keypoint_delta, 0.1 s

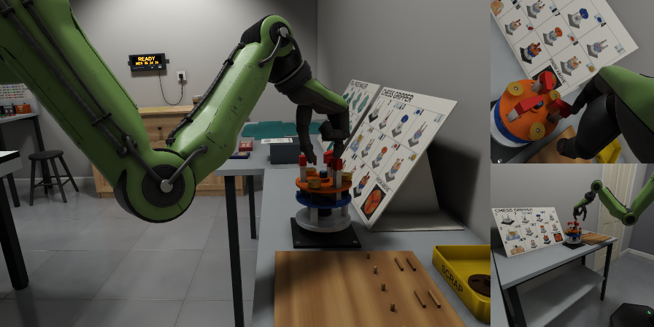R 135 163 614, 6 99 -13, 91 0 41, 24, tips 15 19 124, 15 74 125, 6 43 74, -10 40 66. Base. Camera 352, -1 27 96, 100 5 0

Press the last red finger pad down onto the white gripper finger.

R500505500505500502497500498t500500500i500500500m500500500r500500499 B500500500
